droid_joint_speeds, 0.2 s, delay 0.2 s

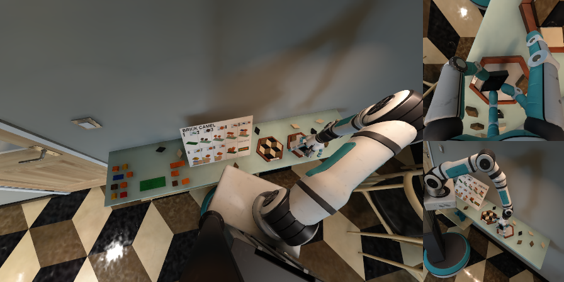R joints 24 53 98 0 29 -35, 549 -213 75, -1 0 -100, 98 19 -1, 32, tips 0 -26 132, 90 -29 145, 13 18 133, -14 19 133, -89 -29 145. Torso joints 864. Base. Camera -1 208 937, 38 17 -91, 40 -92 0

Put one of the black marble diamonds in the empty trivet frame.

[0.00, 0.01, -0.01, 0.00, 0.00, 0.00, 0.89, 0.000, 0.000, 0.000, 0.000, 0.000, 0.000, 0.000, 0.000, 0.000, 0.000, 0.000, 0.000, 0.000, 0.000, 0.000, 0.000, 0.000, 0.000, 0.00]
